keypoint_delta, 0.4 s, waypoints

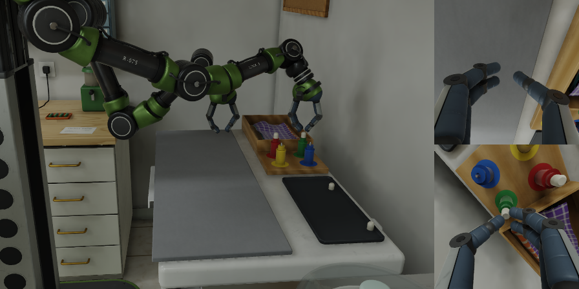R 285 396 1291, 0 100 -1, -92 0 40, 7, tips 0 -12 145, 12 12 146, -12 12 146. L 26 433 1380, 0 100 0, 99 0 13, 19, tips 0 18 145, 12 -17 146, -12 -17 146. Base. Camera 513, 1 34 94, 100 -2 0

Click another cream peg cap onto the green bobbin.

R500498498493501507504501502t500506500i500494500m500493500 L500500500504500501496500499t500500500i500500500m500500500 B500500500
